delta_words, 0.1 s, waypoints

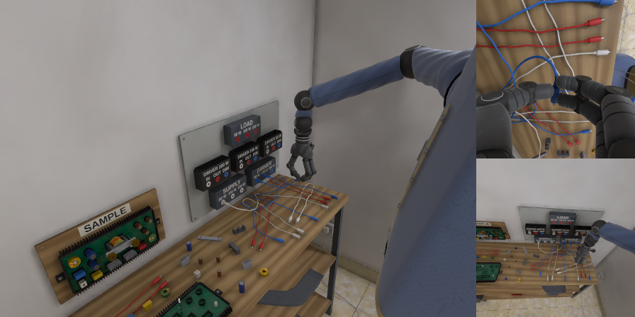R 251 629 1161, -5 99 -9, 61 -5 -79, 3, tips 0 -14 159, 15 10 160, -15 13 161. Base. Camera 750, -2 40 92, 100 6 0

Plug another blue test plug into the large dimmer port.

R left 13 up 5 away 33 tipaway 1 cw 29 tipleft 1 close 3t500510494i500492496m500491495 B500500500
